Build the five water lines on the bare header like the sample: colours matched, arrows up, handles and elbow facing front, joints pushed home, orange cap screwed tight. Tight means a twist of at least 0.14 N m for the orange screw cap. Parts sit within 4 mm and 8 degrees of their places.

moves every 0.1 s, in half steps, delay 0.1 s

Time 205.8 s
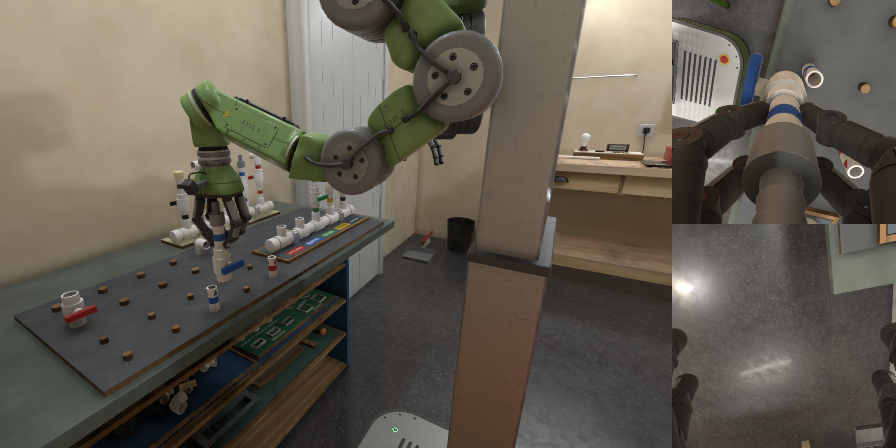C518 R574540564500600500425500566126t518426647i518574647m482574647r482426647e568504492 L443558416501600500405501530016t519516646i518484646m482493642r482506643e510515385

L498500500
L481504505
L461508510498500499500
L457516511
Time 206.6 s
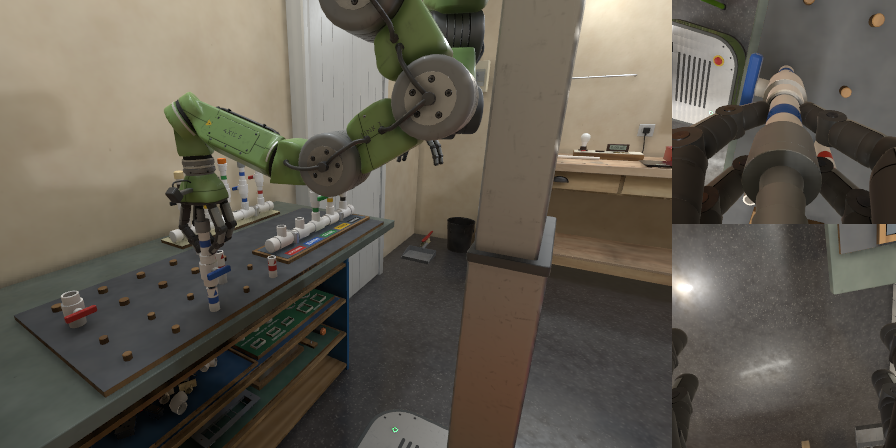C518 R574540564500600500425500566126t518426647i518574647m482574647r482426647e568504492 L434563419502600498405503530016t519516646i518484646m482493642r482506643e502516388

L503514497
L502514500
L500512498
L500506498
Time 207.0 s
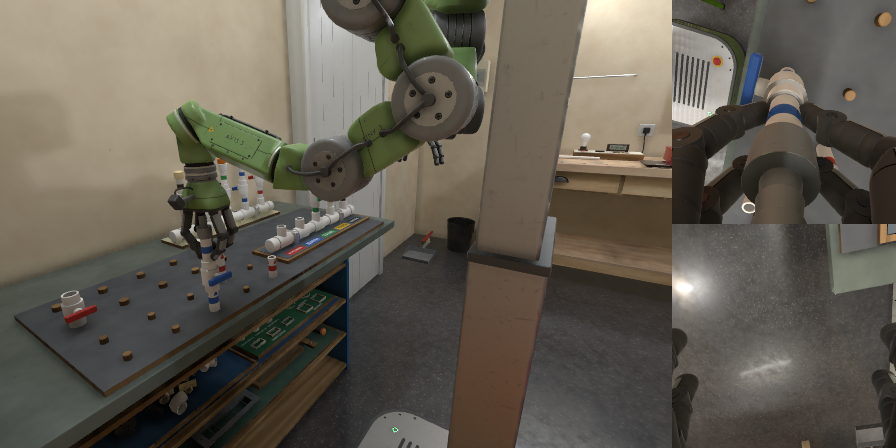C518 R574540564500600500425500566126t518426647i518574647m482574647r482426647e568504492 L435566418502600498405502530016t519516646i518484646m482493642r482506643e502518388

L501502498
hold
hold
hold
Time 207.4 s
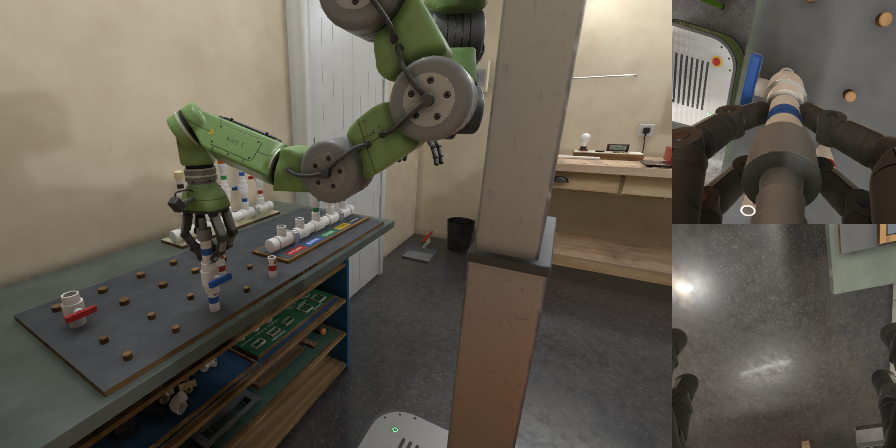C518 R574540564500600500425500566126t518426647i518574647m482574647r482426647e568504492 L434567418502600498405502530016t519516646i518484646m482493642r482506643e502519388

hold
L500506498
L501514498
L501516498
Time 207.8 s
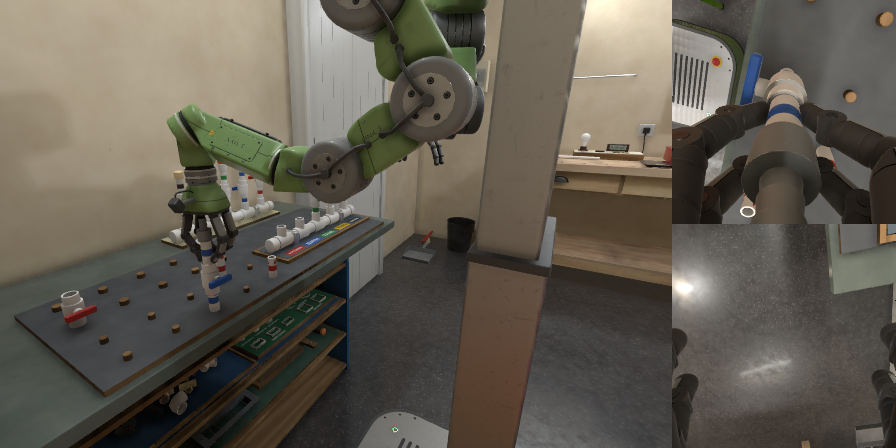C518 R574540564500600500425500566126t518426647i518574647m482574647r482426647e568504492 L434568418502600498405502530016t519516646i518484646m482493642r482506643e502519388

L503514497
L503516497t500492498i500514495
L505520497
L505524497
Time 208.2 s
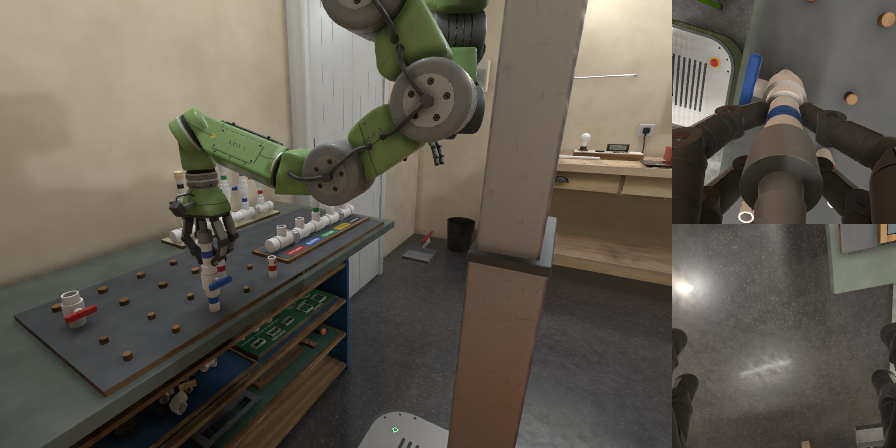C518 R574540564500600500425500566126t518426647i518574647m482574647r482426647e568504492 L434569418501600498405502530015t519515646i518484646m482493642r482506643e502520388

L505528497
L503534497
L505536495
L505536495
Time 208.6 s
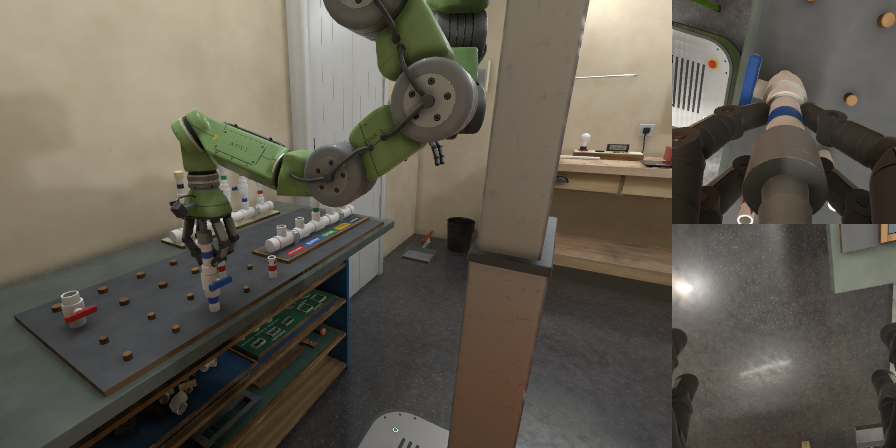C518 R575540564500600500425500566126t518426647i518574647m482574647r482426647e568504492 L434570418500600497405501530016t519516646i518484644m482493642r482506643e503521388

hold
hold
hold
L503516497
L502498500
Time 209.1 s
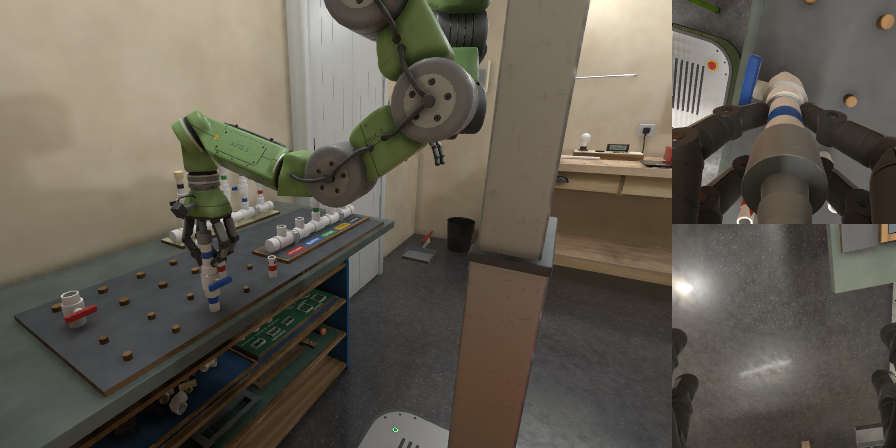C518 R575540564500600500425500566126t518426647i518574647m482574647r482426647e568504492 L435570418500600497405501530016t519516646i518484644m482493642r482506643e503521388

L500486498
L500472500
L503450503
L509434510
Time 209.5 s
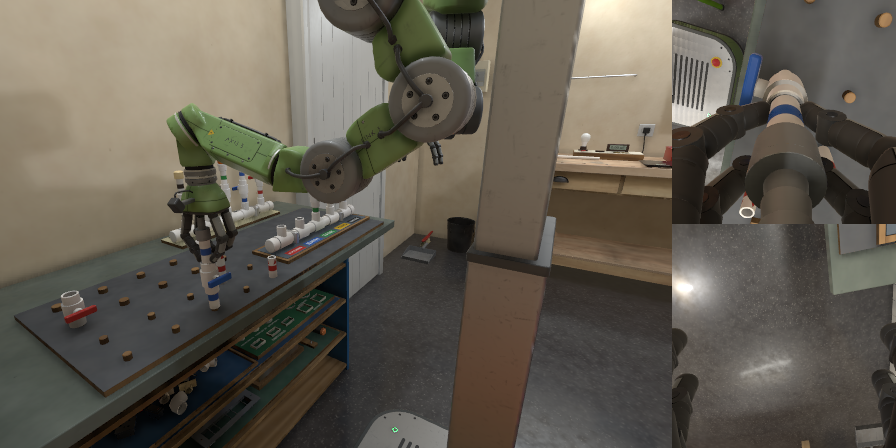C518 R573540564501600500425500566126t518426647i518574647m482574647r482426647e568504492 L434566419502600498405502530016t519516647i518485646m482493642r482506643e502519388

L522434536
L531442566e494470516
L541460587e491482523
L544476598e489490530
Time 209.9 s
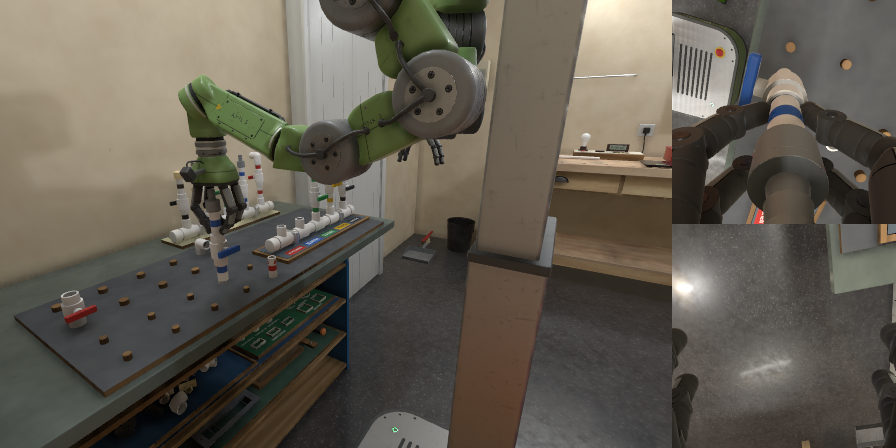C518 R574539564500600500425500566126t518426647i518574647m482574647r482426647e568504492 L439553428501600498405502530016t519516647i518485646m482493642r482506643e502512390

L546486600e488494534
L546488600e489492538
L546488600e490486542
L548488599
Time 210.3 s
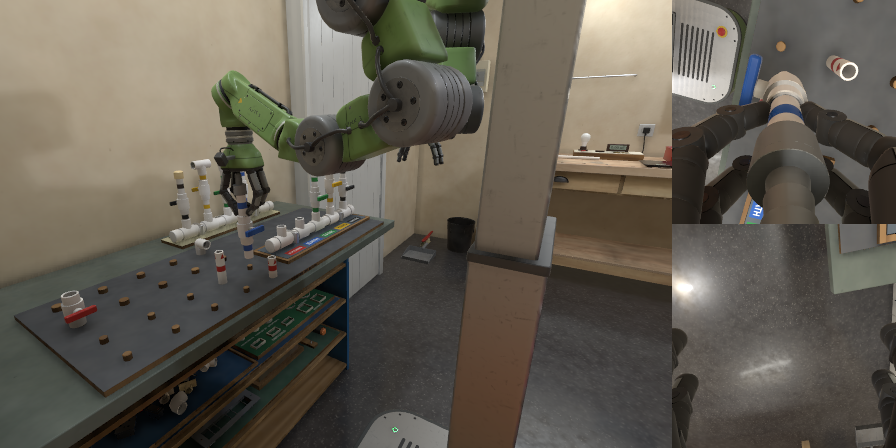C518 R574540564500600500425500566126t518426647i518574647m482574647r482426647e568504492 L448550449502600498405502530016t519516647i518485646m482493642r482506643e499510397

L548490599
L546490600
L546488598
L546488600
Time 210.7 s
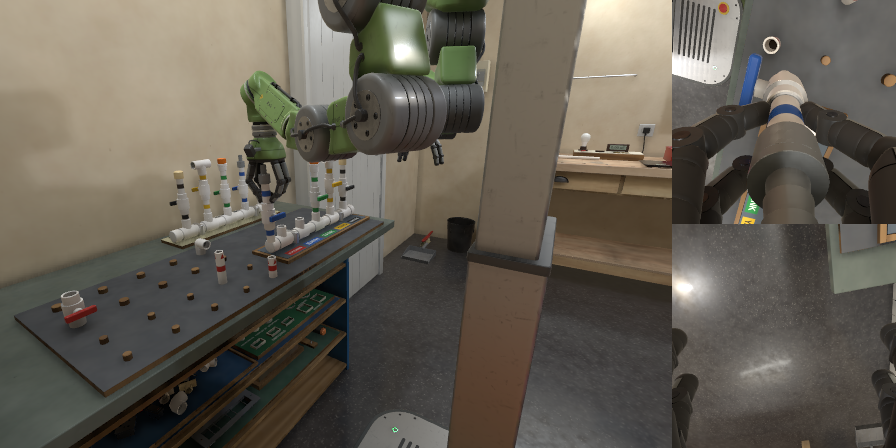C518 R574540564500600500425500566126t518426647i518574647m482574647r482426647e568504492 L458548470502600497405502530016t519516647i518485646m482493642r482506643e497506407

L546488600
L546486600
L546486600
L546488598
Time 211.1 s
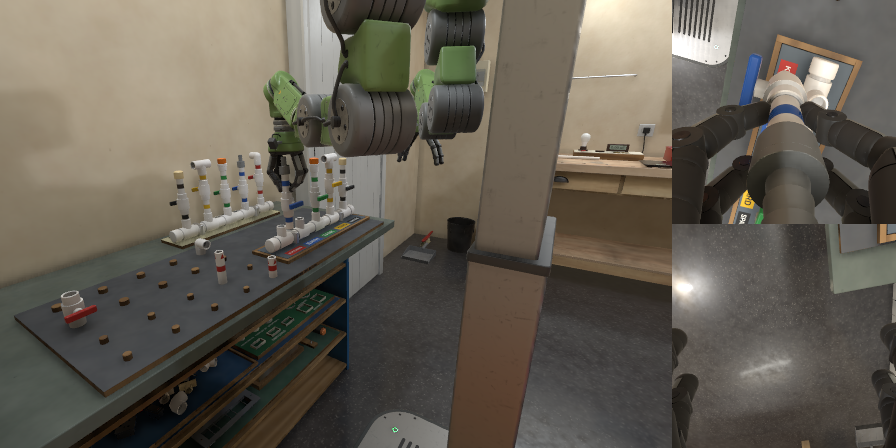C518 R574540564500600500425500566126t518426647i518574647m482574647r482426647e568504492 L467546491502600497405503530016t519516647i518485646m482493642r482506643e496501422

L543488596
L542488590
L535488574
L527490555
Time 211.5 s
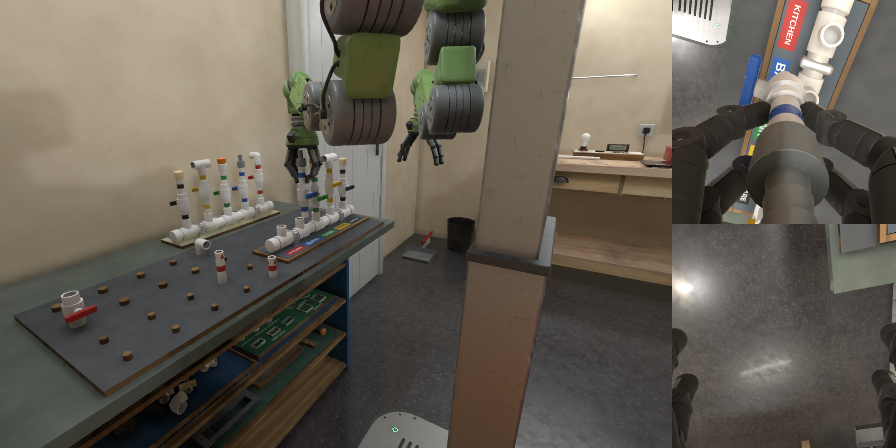C518 R574540564500600500425500566126t518426647i518574647m482574647r482426647e568504492 L476544511502600497405503530016t519516647i518485646m482493642r482506643e497495438

L514494530
L504496509
hold
hold
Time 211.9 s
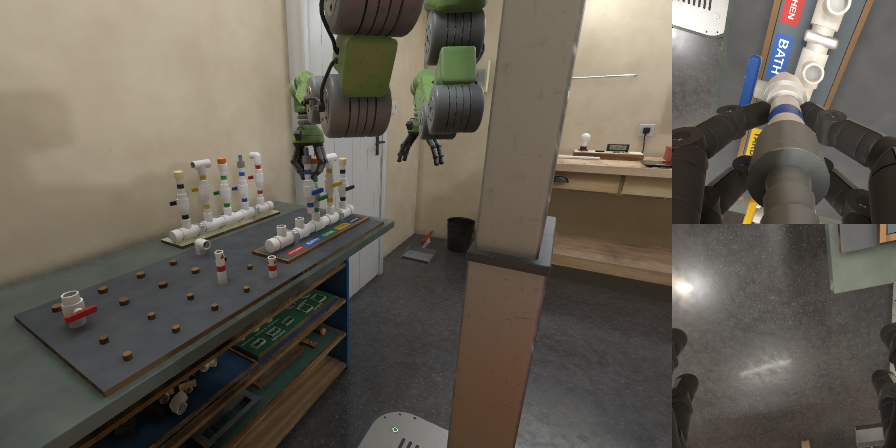C518 R574540564500600500425500566126t518426647i518574647m482574647r482426647e568504491 L479543517502600498405502530016t519516647i518485646m482493642r482506643e497491444

hold
hold
hold
hold
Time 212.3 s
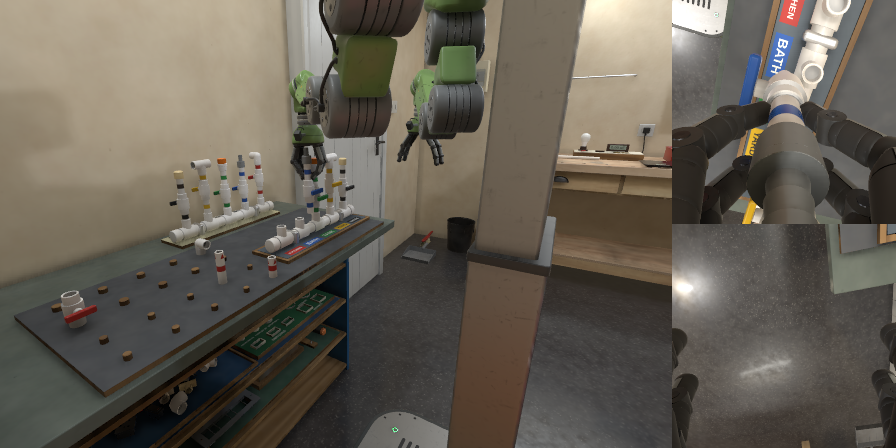C518 R574540564500600500425500566126t518426647i518574647m482574647r482426647e568504491 L479543517502600498405502530016t519516647i518485646m482493642r482506643e497492444

hold
hold
hold
hold
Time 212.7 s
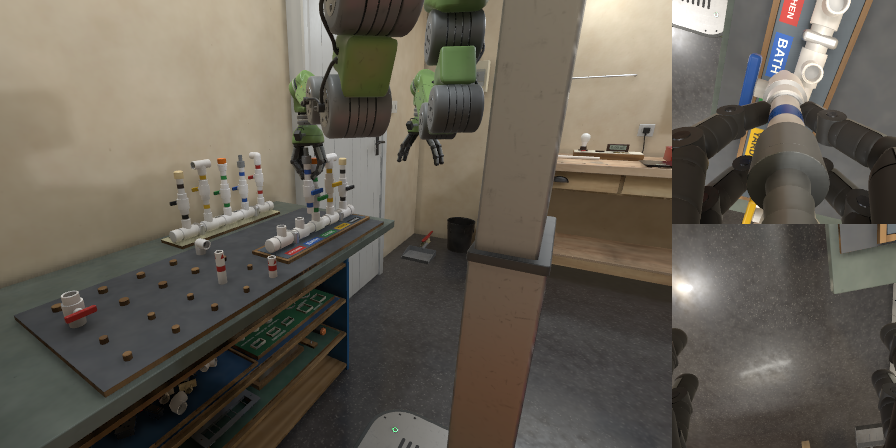C518 R574540564500600500425500566126t518426647i518574647m482574647r482426647e568504491 L479543517502600498405502530016t519516647i518485646m482493642r482506643e497492444

L480500503500500502500
L461504508500500506500
L457512509
L466518505
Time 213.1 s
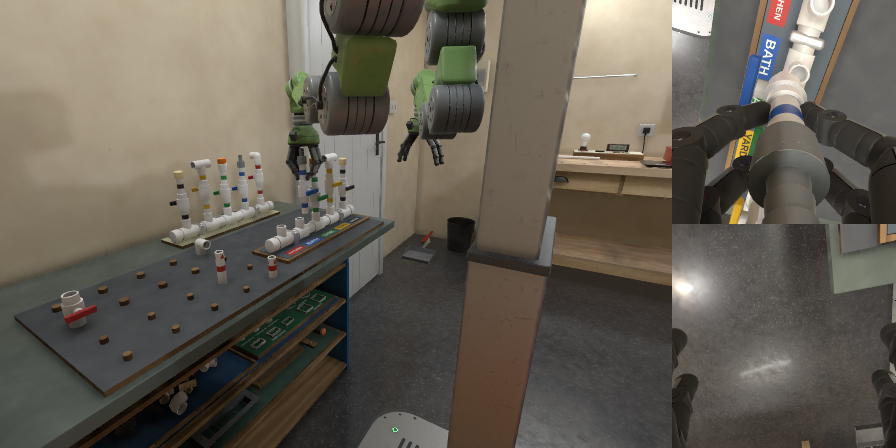C518 R574540564500600500425500566126t518426647i518574647m482574647r482426647e568504491 L475544518500600498405501530016t519516647i518485646m482493642r482506643e496491445

L482518501
L495514497
L501512496
L503514495
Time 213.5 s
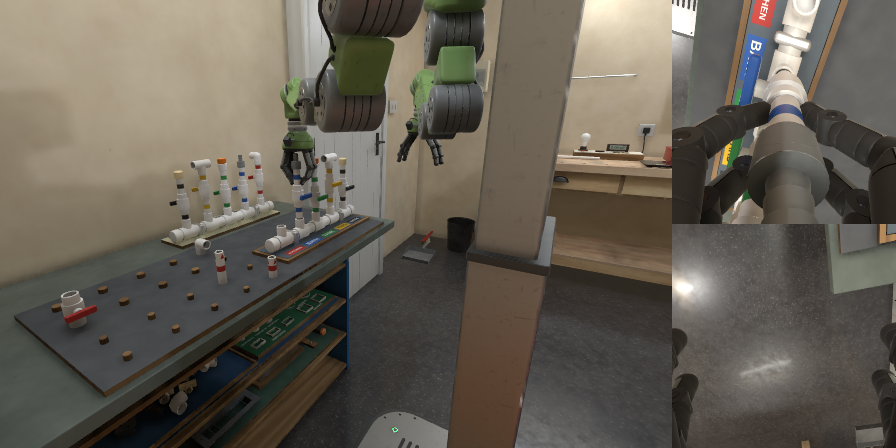C518 R574540564500600500425500566126t518426647i518574647m482574647r482426647e568504491 L470548519499600498405500530016t519516647i518485646m482493642r482506643e494492447

L501514498
L501512498
L500506498
hold
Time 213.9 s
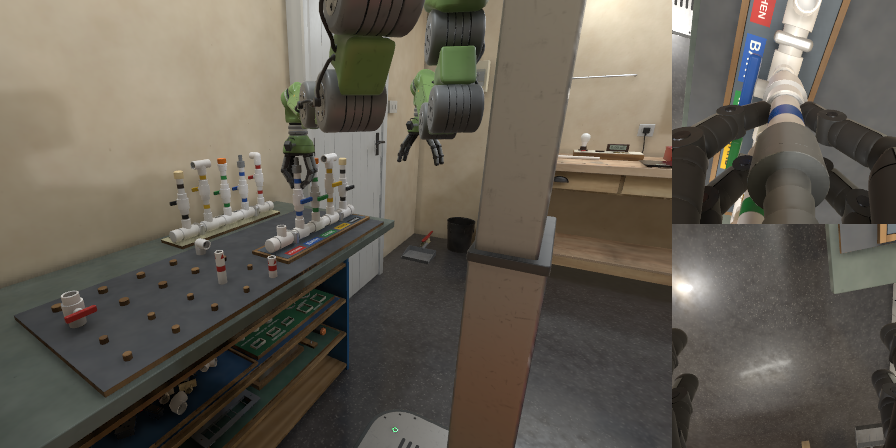C518 R574540564500600500425500566126t518426647i518574647m482574647r482426647e568504491 L470551519499600498405500530016t519516647i518485646m482493642r482506643e494494447

L501498496
hold
hold
L501502498
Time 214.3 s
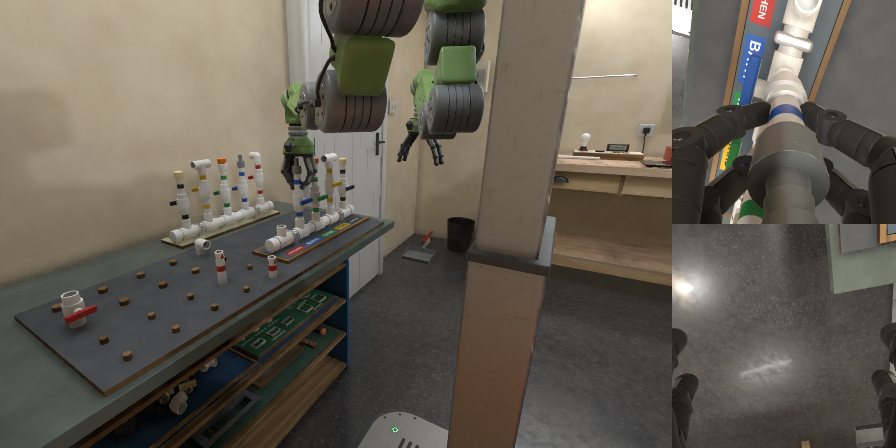C518 R574540564500600500425500566126t518426647i518574647m482574647r482426647e568504491 L470551519499600498405500530016t519516647i518485646m482493642r482506643e494494446

L499506496502500500500
L499504496512500497500
L500498494523500494500
L499494490532500490500
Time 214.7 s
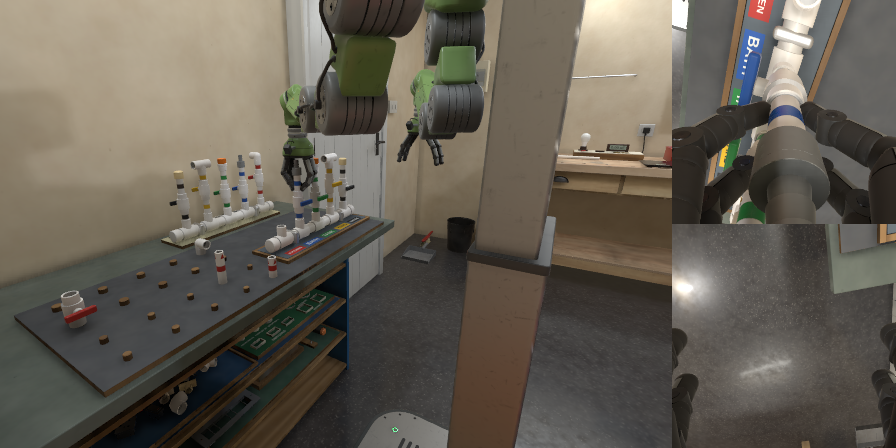C518 R574540564500600500425500566126t518426647i518574647m482574647r482426647e568504491 L470553520501600503405500530016t519516647i518485646m482493642r482506643e494496445

L499492488538500488500
L497492488538500488500
L499494490538500488500
L498494492538500486500
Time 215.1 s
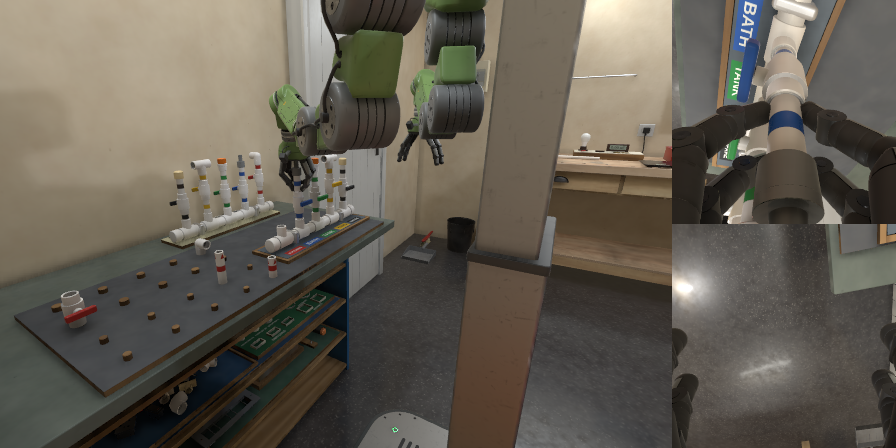C518 R574540564500600500425500566126t518426647i518574647m482574647r482426647e568504491 L470551519508595529405499530016t519516647i518485646m482493642r482506643e494507432

L498496492536500489500
L499500494523500492500
L501504496
L501506498
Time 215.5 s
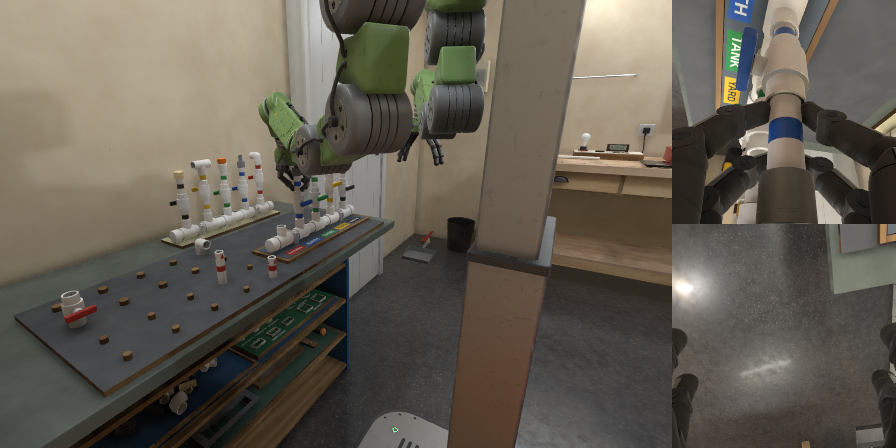C518 R574540564500600500425500566126t518426647i518574647m482574647r482426647e568504492 L470551518514587548404499530016t519516647i518485646m482493642r482506643e495515421

L501510498i500514494
L501514496
L501518496
L501522496
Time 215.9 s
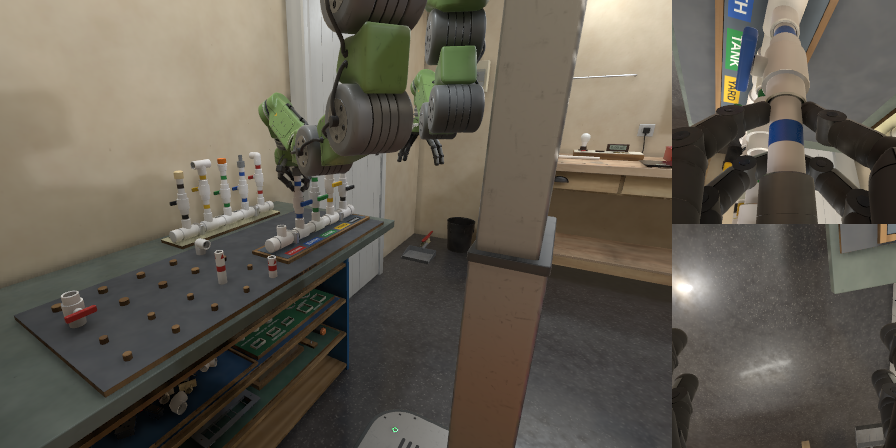C518 R574540564500600500425500566126t518426647i518574647m482574647r482426647e568504492 L470551518514586548404499530016t519516647i518485646m482493642r482506643e494515421

L499526496
L499530496
L499532496i500513496
hold
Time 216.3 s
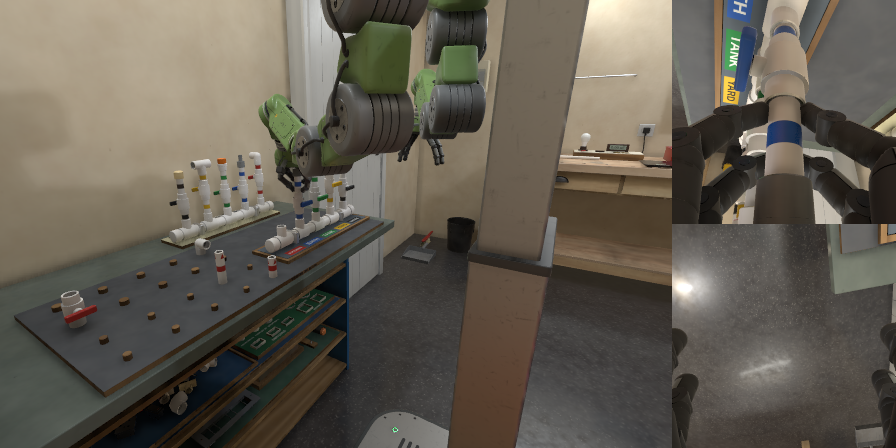C518 R574539563500600501425500566126t518426647i518574647m482574647r482426647e568504492 L470552518514586549404499530016t518516646i518484645m482493642r482506643e494515421

L499532496
Lt500495498i500509498m500498501r500502501
hold
Lt500496499i500507499m500499501r500501501
Lt500499500i500502500m500501500r500499500
Lt501500500i500500501m500501499r500499499
Lt501501500i500499500m500500499r500500499
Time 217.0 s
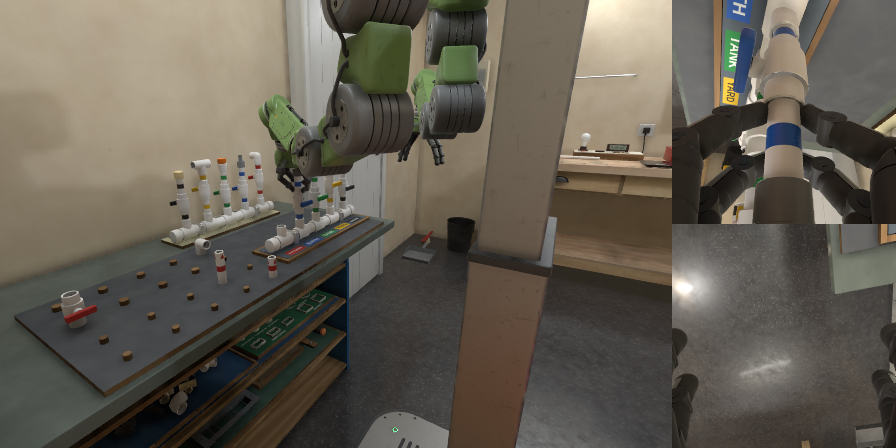C518 R574540563500600501425500566126t518426647i518574647m482574647r482426647e568504492 L470552518514586548404499529017t517516646i518483645m482492643r482508644e494516421

L501528496t501502501i500499501m500498500r500502500
Lt500503501i500498501m500497500r500503500
Lt500507501i500494502m500492501r500509501
Lt501515501i500485502m500484502r500517502
Lt501516500i500482502m500482503r500519503
